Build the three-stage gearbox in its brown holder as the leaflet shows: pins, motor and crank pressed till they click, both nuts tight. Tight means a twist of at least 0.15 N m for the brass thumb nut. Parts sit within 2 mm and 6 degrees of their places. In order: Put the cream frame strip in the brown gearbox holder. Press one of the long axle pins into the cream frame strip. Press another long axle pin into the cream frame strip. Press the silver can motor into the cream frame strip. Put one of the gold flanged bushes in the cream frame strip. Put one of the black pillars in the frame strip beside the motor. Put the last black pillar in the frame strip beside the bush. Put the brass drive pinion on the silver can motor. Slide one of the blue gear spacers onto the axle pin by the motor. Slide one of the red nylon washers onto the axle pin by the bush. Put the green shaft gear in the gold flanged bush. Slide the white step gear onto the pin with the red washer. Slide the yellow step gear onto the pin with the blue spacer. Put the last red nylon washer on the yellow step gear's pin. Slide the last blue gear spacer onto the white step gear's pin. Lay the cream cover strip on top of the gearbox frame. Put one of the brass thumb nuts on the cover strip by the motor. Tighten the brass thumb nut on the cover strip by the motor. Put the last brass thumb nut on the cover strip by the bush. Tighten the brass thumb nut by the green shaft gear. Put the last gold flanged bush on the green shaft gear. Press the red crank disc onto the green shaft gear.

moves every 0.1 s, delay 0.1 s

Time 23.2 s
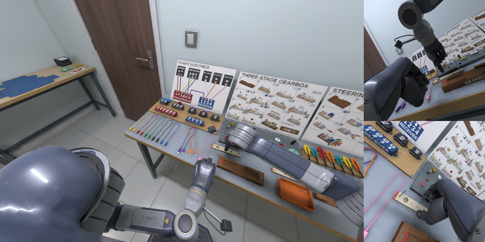C546 R557633336500600500540500592024t514520624i515574627m506543574r490541565l478539558e608585263 L533629307539565566481575437000t521456580i518452625m506457574r490460566l478462560e431634265

Rl501500501
Rt500501500
R498505501e499498502
R495511502
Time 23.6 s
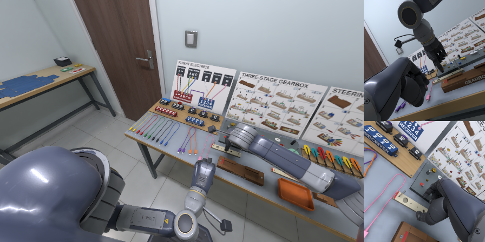C546 R557634337500600499540500592024t515520624i515574626m506543574r490541566l479539559e608585263 L533629307539565566481575437000t521456580i518452625m506457574r490460566l478462560e431634265

R495514503
R496515501
R498513500
R500511499
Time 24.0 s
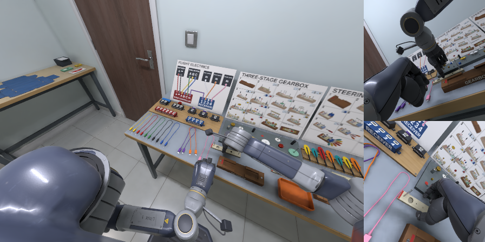C546 R555640338500600499540500592023t515520624i515574626m506543574r490541566l479539559e606588264 L533629307539565566481575437000t521456580i518452625m506457574r490460566l478462560e431634265

R500508499
R500506499
hold
hold
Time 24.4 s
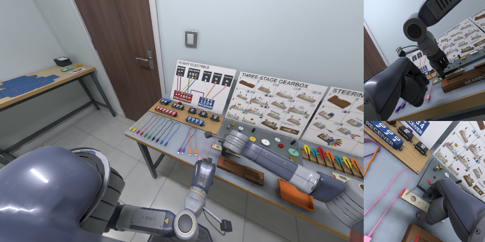C546 R556643338500600500540500592023t515520624i515574625m506543574r490541566l479539559e606590263 L533629307539565566481575437000t521456580i518452625m506457574r490460566l478462560e431634265

Rt500501500i500499500
Rt500505500i500496500
hold
Ri500496500
Rt500504500i500496500
Rt500504500i500496500
